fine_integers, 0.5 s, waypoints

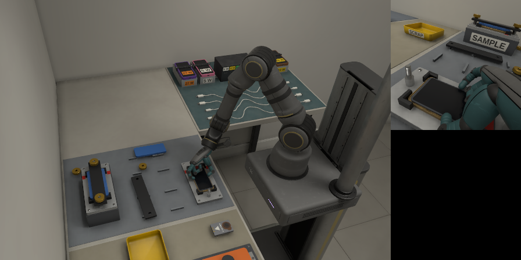R 348 -94 19, -1 55 -83, 100 2 0, 31, tips 14 11 92, 13 71 92, 5 38 53. Base. Camera 691 717 988, -27 -72 -64, -95 32 4
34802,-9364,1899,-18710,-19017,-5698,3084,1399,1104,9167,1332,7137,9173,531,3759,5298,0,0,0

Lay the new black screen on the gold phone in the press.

34741,-9146,1946,-18829,-18858,-5838,1590,1229,2194,8889,1495,5686,8778,529,3761,5288,-5,2,-1
